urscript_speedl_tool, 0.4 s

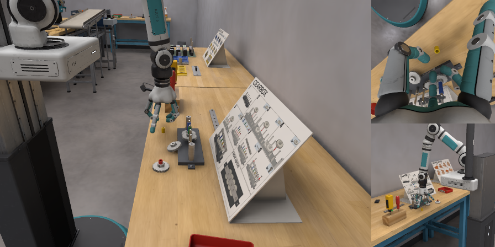R -75 449 927, 2 100 1, 100 -2 6, 32, tips 0 -24 133, 108 -35 133, 14 19 133, -14 19 133, -113 -37 129. Base. Camera 1372, 2 44 90, 100 -3 0

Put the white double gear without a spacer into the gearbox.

speedl(in_tool([-0.133, 0.016, -0.033, -0.37, 0.02, -0.22]), a=5)
rq_move(203)
set_thumb([0.000, 0.000, 0.000])
set_index([0.003, 0.000, -0.003])
set_middle([0.000, 0.000, 0.000])
set_ring([0.000, 0.000, 0.000])
set_little([0.000, 0.000, 0.000])
set_base([0.000, 0.000, 0.000])
